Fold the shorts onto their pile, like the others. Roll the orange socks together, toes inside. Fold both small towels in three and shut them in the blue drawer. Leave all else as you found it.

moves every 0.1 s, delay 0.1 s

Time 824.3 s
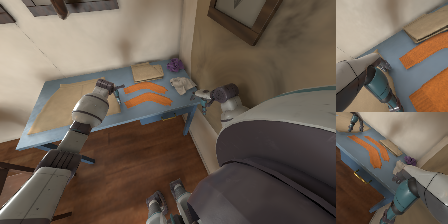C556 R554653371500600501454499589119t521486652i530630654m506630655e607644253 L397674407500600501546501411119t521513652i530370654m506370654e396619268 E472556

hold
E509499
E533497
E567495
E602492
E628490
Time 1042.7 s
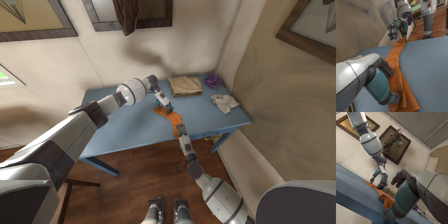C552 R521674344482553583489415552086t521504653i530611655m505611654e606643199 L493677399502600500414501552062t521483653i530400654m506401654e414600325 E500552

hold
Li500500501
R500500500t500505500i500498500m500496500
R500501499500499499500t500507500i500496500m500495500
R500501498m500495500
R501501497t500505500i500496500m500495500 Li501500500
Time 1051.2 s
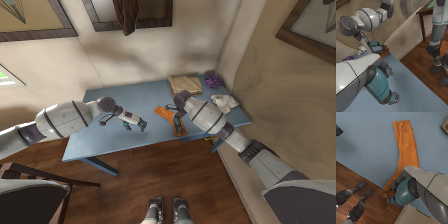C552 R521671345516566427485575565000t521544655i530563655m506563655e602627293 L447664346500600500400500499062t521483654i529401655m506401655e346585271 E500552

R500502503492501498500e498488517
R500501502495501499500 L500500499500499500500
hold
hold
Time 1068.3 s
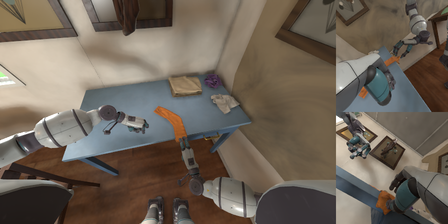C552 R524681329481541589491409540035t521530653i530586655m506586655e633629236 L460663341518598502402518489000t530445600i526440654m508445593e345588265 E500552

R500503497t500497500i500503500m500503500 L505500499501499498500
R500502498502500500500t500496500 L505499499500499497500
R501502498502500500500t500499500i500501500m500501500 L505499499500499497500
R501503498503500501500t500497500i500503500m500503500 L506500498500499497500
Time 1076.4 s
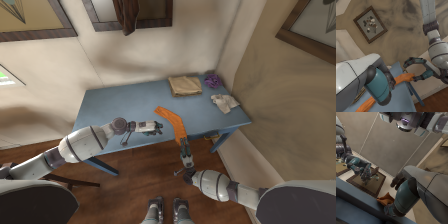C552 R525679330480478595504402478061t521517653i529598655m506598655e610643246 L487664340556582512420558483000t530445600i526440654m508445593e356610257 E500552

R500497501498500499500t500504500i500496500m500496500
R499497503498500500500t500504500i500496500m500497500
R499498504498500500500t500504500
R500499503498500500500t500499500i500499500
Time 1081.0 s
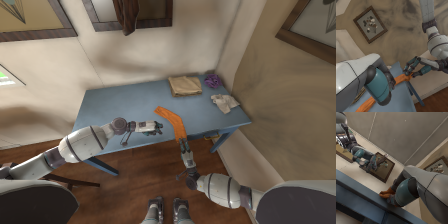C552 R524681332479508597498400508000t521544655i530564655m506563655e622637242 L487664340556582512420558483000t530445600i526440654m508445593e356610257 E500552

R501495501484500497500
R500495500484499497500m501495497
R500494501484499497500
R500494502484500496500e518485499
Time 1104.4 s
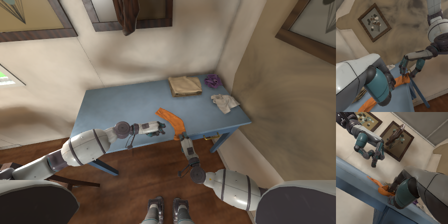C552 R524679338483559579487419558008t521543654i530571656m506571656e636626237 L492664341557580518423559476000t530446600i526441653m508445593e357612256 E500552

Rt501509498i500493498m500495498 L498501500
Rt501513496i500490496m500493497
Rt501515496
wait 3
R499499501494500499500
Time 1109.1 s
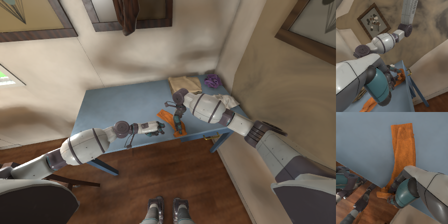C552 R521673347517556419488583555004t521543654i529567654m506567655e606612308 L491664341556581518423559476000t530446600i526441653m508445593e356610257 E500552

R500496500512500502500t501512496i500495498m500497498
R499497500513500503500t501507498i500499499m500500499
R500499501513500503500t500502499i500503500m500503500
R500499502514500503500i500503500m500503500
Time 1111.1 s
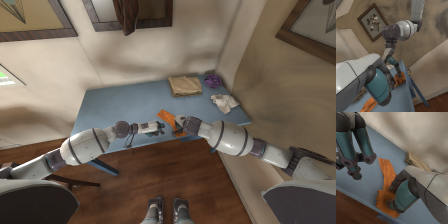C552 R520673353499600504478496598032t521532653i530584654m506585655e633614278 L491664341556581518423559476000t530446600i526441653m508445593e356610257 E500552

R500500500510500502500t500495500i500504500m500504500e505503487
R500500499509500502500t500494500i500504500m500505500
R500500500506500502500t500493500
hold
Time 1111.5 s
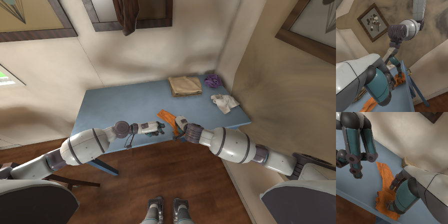C552 R520673354496598518479482596040t521527653i530588655m506588655e635616272 L491664341556581518423559476000t530446600i526441653m508445593e356610257 E500552

Rt501496500i500501500
hold
Rt501499501
hold
Rt500501501
Rt500501500
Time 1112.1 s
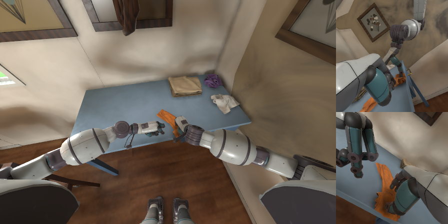C552 R520673354495598520479480596048t522523654i530590655m506591655e635616271 L491664341556581518423559476000t530446600i526441653m508445593e356610257 E500552

R500498500i500501500m500501500
R499493498501501500500
R499490497503501500500t500499500i500502500m500501500
R499490496503500500500i500501500
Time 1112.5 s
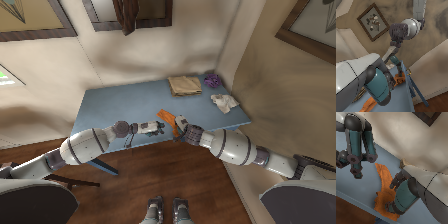C552 R520672353495598521480479596047t522524654i530591655m506592655e635616271 L491664341556581518423559476000t530446600i526441653m508445593e356610257 E500552

R501492494504500500500i500502500m500502500
R502495492507500501500i500501500
R503499488510500502500t500498500i500502500m500502500
R503501486514500503500e508504473
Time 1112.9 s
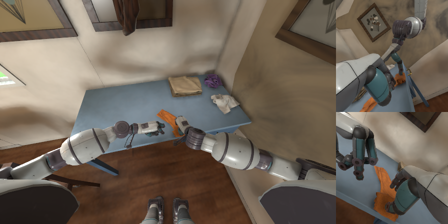C552 R520669351495596528480471594050t522523654i530593655m505593655e636617268 L491664341556581518423559476000t530446600i526441653m508445593e357610257 E500552

R503503484516500504500i500502500m500502500e507506469
R503505485518500504500e505508467
R503507486518500504500t500499500
R503508489517500503500
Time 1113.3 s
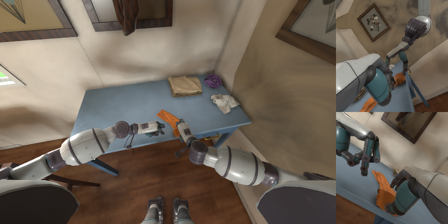C552 R521669346490587548482451585054t521521654i530595655m505595655e639619256 L491664340556581517423559476000t530446600i526441653m508445593e356610257 E500552

R502510490516500503500t500499500i500501500
R501512492517500503500
R501514493517500504500
R501515494517500504500e491511484
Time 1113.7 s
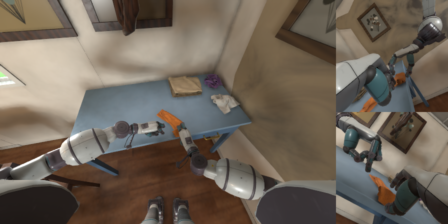C552 R522672343487576564484434574055t521521654i530596655m505596655e638623245 L491664341556581518423559476000t530446600i526441653m508445593e356610257 E500552

R501513496514500503500
R500508498509500501500
hold
hold
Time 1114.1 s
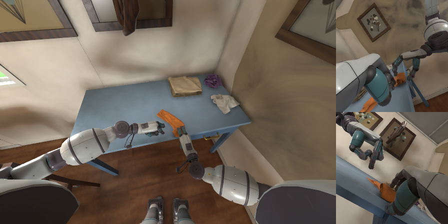C552 R522676342484561577487421560055t521520654i530596655m505596655e635626240 L491664341556581518423559476000t530446600i526441653m508445593e356610257 E500552

hold
R501503500499500501500i500499500
R502506500498499501500
R501508500498499500500
R500507500498500499500t500501500i500499500m500499500
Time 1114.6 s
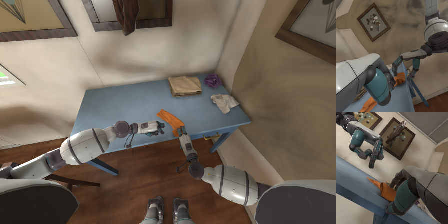C552 R522677342483562577487422561055t521520654i530595655m505596655e635626240 L491664341556581518423559476000t530446600i526441653m508445593e357610257 E500552

R499507500498500500500
R500506500498500500500
R501506499496500499500
R501505498495500499500t500502500i500498500m500498500
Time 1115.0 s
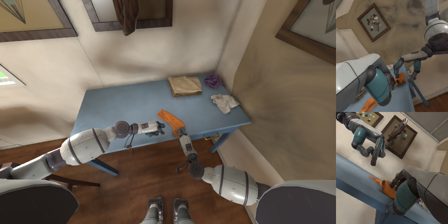C552 R522680342483564575487423562054t521521654i530595655m505595655e635627240 L491664341556581518423559476000t530446600i526441653m508445593e357610257 E500552

R501504499495500499500t500504499m500498499
R500504499496500499500t500502500i500499500m500498500
R500502499t500501500i500499500
R500502497500500500500t500504500i500496500m500498500
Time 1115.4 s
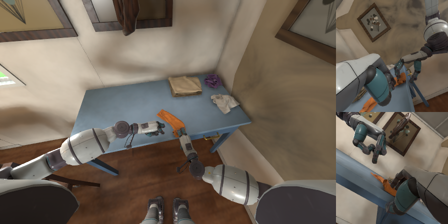C552 R523682342484569571486427567050t522524653i530594655m505594654e635626240 L491664341556581518423559476000t530446600i526441653m508445593e356610257 E500552

R501501497502500500500t500502500i500496500m500496500
R501501496503500501500t500505500i500494500m500494500
R501500496504500501500t500504500i500494500
R501501496504500501500i500494500m500493499
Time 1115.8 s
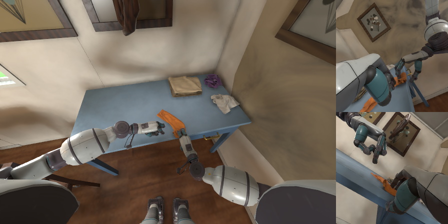C552 R523682341484568572486427566047t522526653i530593655m505593655e635626240 L491664341556581518423559476000t530446600i526441653m508445593e357610257 E500552

R501501497504500501500t500504500i500493500m500493499
R500500497504500501500t500504500i500493499m500493499
R500500497504500501500i500492499m500494499
R500500497503500501500t500504500i500492500m500494500
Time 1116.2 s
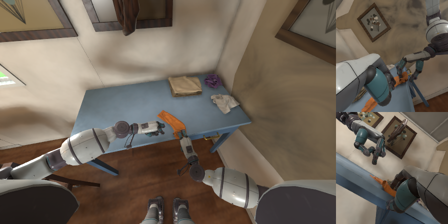C552 R523681340483563576487422561036t522531653i530587655m505587655e635627238 L491664341556581518423559476000t530446600i526441653m508445593e357610257 E500552

R501500497503500500500t499504500i500494500m500494500
R501499497502500500500t499504500i500493500m501494500
R501499497t500504500i500493499m501493499
R500498498t500504500i500492499m500493499
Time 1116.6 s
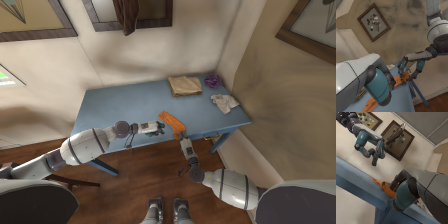C552 R523680339483559579487420558026t521536653i530582656m505582655e634627237 L491664341556581518423559476000t530446600i526441653m508445593e357610257 E500552

R500498499t500505500i500493499m500493499
R500498499t500505500i500493499m500494499
R500499499t500505500m500494500
R500499499t500502499m500498499
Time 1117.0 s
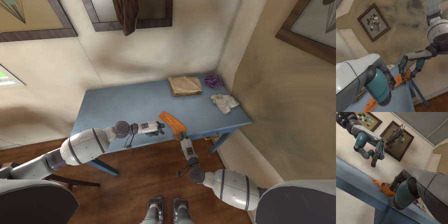C552 R523679338483559579488419558015t521541654i530576655m506576655e635627237 L491664341556581518423559476000t530446600i526441653m508445593e357610257 E500552

R500498499t501507498i499493498m500496498
R500498499t501512496i499490497m500494497
Rt501512497i499490497
hold
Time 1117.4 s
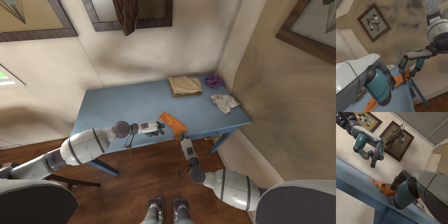C552 R523678338483559579488420558008t522545653i530573655m506573654e635627237 L491664341556581518423559476000t530446600i526441653m508445593e356610257 E500552

hold
hold
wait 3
R500497501495500499500t501509497
R500494501489500497500e508492505
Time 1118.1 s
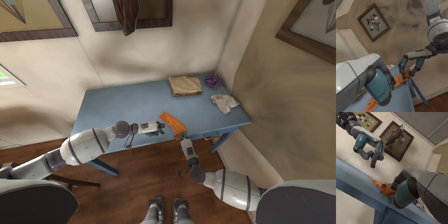C552 R523678338483560578488420558006t521546653i529572655m505573654e635627237 L491664341556581518423559476000t530446600i526441653m508445593e356610257 E500552

R500492502485500497500e510490508
R500492501484500497500e509490510
R500493501484499497500e509489512
R500492501484498496500
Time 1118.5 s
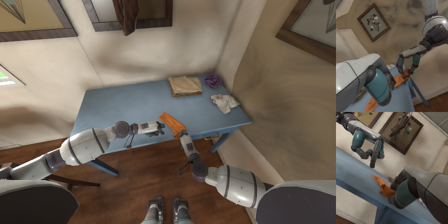C552 R523676337486575565484433573006t521546652i529571654m505572654e638623239 L491664340556581518423559476000t530446600i526441653m508445593e356610257 E500552

R500494502484497496500
R500494502483496496500
R500494503483496496500
R500493504483496495500
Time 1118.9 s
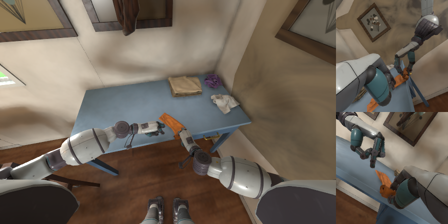C552 R523674338488588546478452585006t521545652i529571654m505572654e642618246 L491664341556581518423559476000t530446600i526441653m508445593e356610257 E500552

R500494505483496495500
R499493505483495495500e503483535
R499494506482495495500e501483537
R498495507482496495500e498485537
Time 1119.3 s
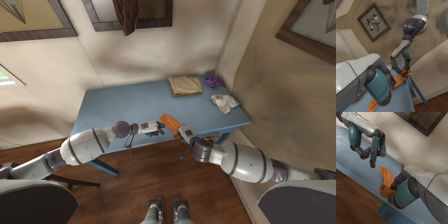C552 R523672338492597525470474592005t521546652i529571654m505571654e644613258 L491664341556581518423559476000t530446600i526441653m508445593e356610257 E500552

R498495507482496494500
R498496507483496494500
R498497507483496494500
R498498508483496494500
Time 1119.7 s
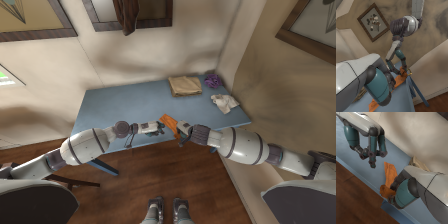C552 R523671340500600501464499593005t521546652i529571654m505571654e642608272 L491664341556581518423559476000t530446600i526441653m508445593e356610257 E500552

R497498508483495493500
R497499509483495493500
R497499509483496492500
R497500509484496492500
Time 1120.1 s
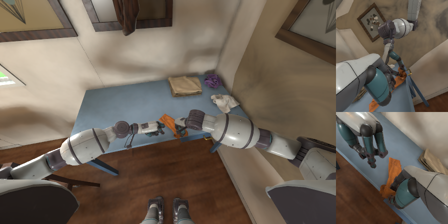C552 R523671342510597479459523588005t521546652i529571654m505571653e636605285 L491664341556581518423559476000t530446600i526441653m508445593e356610257 E500552

R496500508485496492500
R497501508485496492500e477496530
R497501508485496492500e476495529
R497501508486496492500e475497527
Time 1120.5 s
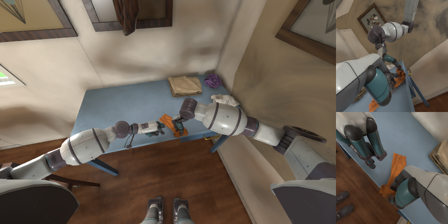C552 R522671344522589460458546578005t521545652i529570654m505571653e627604297 L491664341556581518423559476000t530446600i526441653m508445593e356610257 E500552

R496501507486496493500e475499525
R497502506487495492500
R497502507488495492500
R497502507488496492500
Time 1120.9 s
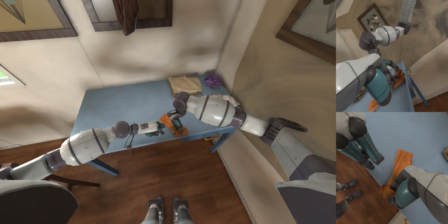C552 R521671346534577446459564565005t521545652i529570654m505571653e618603306 L491664340556581518423559476000t530446600i526441653m508445593e356610257 E500552

R497503506488497493500
R497504505489498493500
R497504505490499492500
R497504505490500493500
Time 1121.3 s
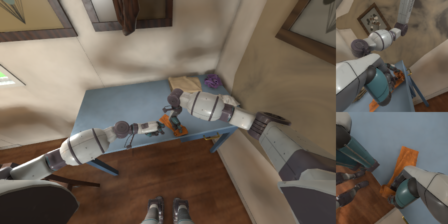C552 R521671348543564436464577552005t521545652i529570654m505571653e607603314 L491664341556581518423559476000t530446600i526441653m508445593e356610257 E500552

R498502504494500495500
hold
hold
hold
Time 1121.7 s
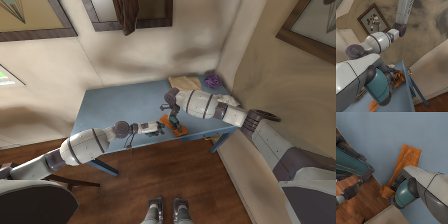C552 R520672349547556431469583547005t521545653i529570654m505571653e601603317 L491664340556581518423559476000t530446600i526441653m508445593e357610257 E500552

hold
hold
hold
R500501500
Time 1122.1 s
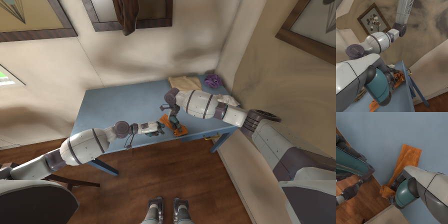C552 R520672349547556432469583547005t521545653i529570654m505571653e601603317 L491664340556581518423559476000t530446600i526441653m508445593e356610257 E500552

hold
hold
hold
R499500501503500503500
R498499502506499506500t501507498i500496499m501499500
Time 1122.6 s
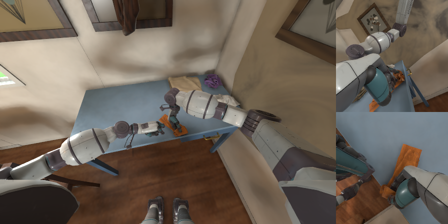C552 R520672349547556432469583547005t521545653i529570654m505571653e601604317 L491664341556581518423559476000t530446600i526441653m508445593e356610257 E500552

R499498503509500507500t500501500i501500500m500501501
R499498502510500507500t500497501i501503501m500503501
R499499502512500508500t500496501i500504501m500504501
R498499502513500509500i500503500m500502500
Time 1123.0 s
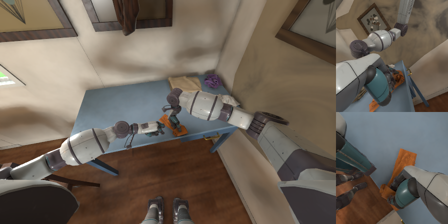C552 R519672350542567439462574555008t521544653i530572655m506572654e606603314 L491664341556581518423559476000t530446600i526441653m508445593e356610257 E500552

R498499502513500510500t500495500i500505500m500503500
R499499501513499510500t500499500i500500499m500500499
R499499501514499510500t500497500i500503500m500503500
R499499501515499510500t500500499i500501500m500501500
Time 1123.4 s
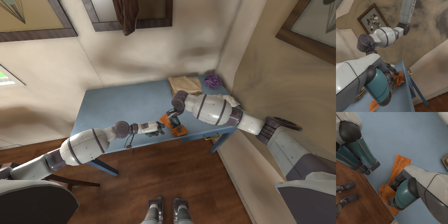C552 R518672352531583455452555568016t521539654i530576655m506575654e615604308 L491664340556581518423559476000t530446600i526441653m508445593e356610257 E500552

R499500501514500510500t500496499i500504500m500505500
R499500501514499510500t500499500i500501500m500501500e523500479
R499501501514499510500t500496500i500503500m500504500
R499501501514499510500
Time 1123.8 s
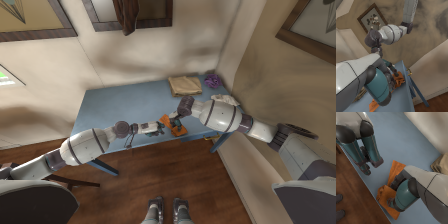C552 R517672353521593470446537576021t521537653i530579655m506579654e624605300 L491664340556581518423559476000t530446600i526441653m508445593e356610257 E500552

R500501501513500510500t500495500i500505500m500506500
R500500501513500510500t500499500i500501500m500501500
R500501500512500509500t500496500i500504500m500503500
R500501499511500509500t500498500i500502500m500501500
